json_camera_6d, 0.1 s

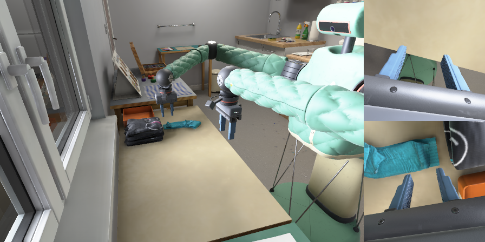R -80 -39 1215, 5 89 45, -97 15 -19, 40. L 172 42 839, 3 89 45, -30 -42 86, 60. Base. Camera 577, -4 -89 -45
{"right": {"position": [-0.080, -0.039, 1.215], "rotation": [0.234, 0.429, -0.872, -0.971, 0.147, -0.188], "gripper": 0.040}, "left": {"position": [0.172, 0.042, 0.839], "rotation": [-0.953, 0.164, -0.253, -0.299, -0.419, 0.857], "gripper": 0.060}, "base": [0.000, 0.000, 0.000]}

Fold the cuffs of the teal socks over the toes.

{"right": {"position": [-0.078, -0.019, 1.212], "rotation": [0.234, 0.427, -0.874, -0.971, 0.156, -0.184], "gripper": 0.040}, "left": {"position": [0.181, 0.048, 0.820], "rotation": [-0.968, 0.141, -0.208, -0.249, -0.419, 0.873], "gripper": 0.060}, "base": [0.000, 0.000, 0.000]}
